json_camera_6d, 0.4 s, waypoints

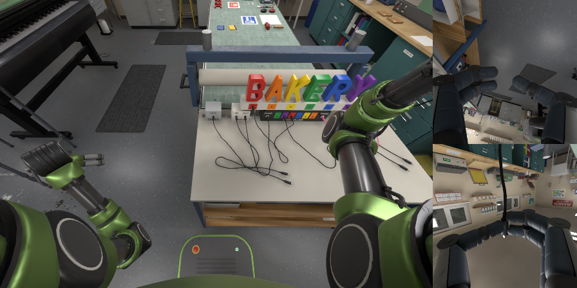R 533 -197 240, 70 -46 55, -71 -56 44, 2, tips 0 -9 125, 12 10 130, -12 10 131. L -488 74 663, 12 10 99, -98 19 9, 21, tips 0 20 130, 12 -18 131, -12 -18 131. Base. Head 0 55. Camera 709, 0 -57 -82
{"right": {"position": [0.533, -0.197, 0.240], "rotation": [-0.108, 0.691, 0.714, -0.705, -0.560, 0.435], "gripper": 0.002, "thumb": [0.000, -0.009, 0.125], "index": [0.012, 0.010, 0.130], "middle": [-0.012, 0.010, 0.131]}, "left": {"position": [-0.488, 0.074, 0.663], "rotation": [0.181, 0.976, -0.119, -0.977, 0.192, 0.095], "gripper": 0.021, "thumb": [0.000, 0.020, 0.130], "index": [0.012, -0.018, 0.131], "middle": [-0.012, -0.018, 0.131]}, "base": [0.000, 0.000, 0.000], "head": [-0.001, 0.960]}

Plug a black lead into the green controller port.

{"right": {"position": [0.473, -0.177, 0.410], "rotation": [-0.166, 0.866, 0.472, -0.816, -0.389, 0.428], "gripper": 0.000, "thumb": [0.000, 0.007, 0.114], "index": [0.012, -0.006, 0.120], "middle": [-0.012, -0.008, 0.120]}, "left": {"position": [-0.488, 0.074, 0.663], "rotation": [0.181, 0.976, -0.119, -0.977, 0.193, 0.096], "gripper": 0.020, "thumb": [0.000, 0.020, 0.130], "index": [0.012, -0.018, 0.131], "middle": [-0.012, -0.019, 0.131]}, "base": [0.000, 0.000, 0.000], "head": [-0.001, 0.960]}
